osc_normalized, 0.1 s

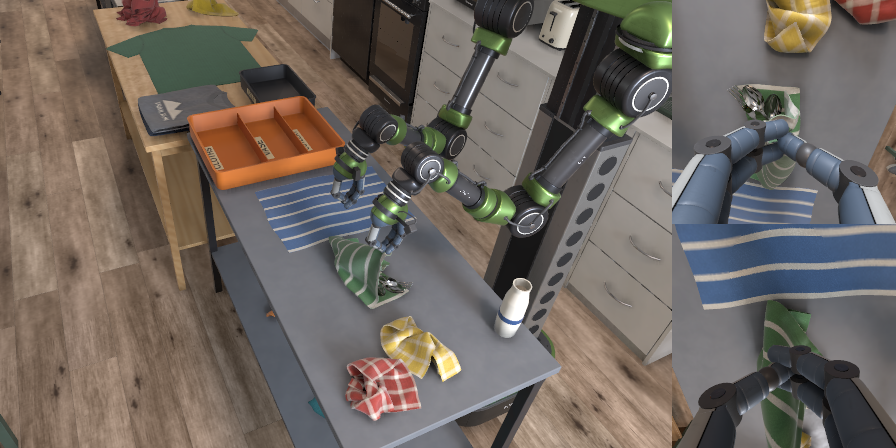R 593 -82 170, 0 0 -100, -100 -1 0, 0, tips 0 3 140, 12 -5 142, -12 -6 142. L 603 137 196, 0 0 -100, 100 8 0, 0, tips 0 3 141, 12 -5 144, -12 -6 144. Base. Camera 1150 924 1083, -35 -67 -65, -90 42 5

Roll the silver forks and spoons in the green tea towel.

[0.040, -0.002, 0.027, 0.000, 0.000, 0.000, 1.00, 0.000, 0.000, 0.000, 0.000, 0.008, 0.002, 0.000, 0.000, 0.000, 0.024, 0.008, 0.006, 0.000, 0.000, 0.000, 1.00, 0.000, 0.000, 0.000, 0.000, 0.000, 0.000, 0.000, 0.000, 0.000, 0.000, 0.000, 0.000]
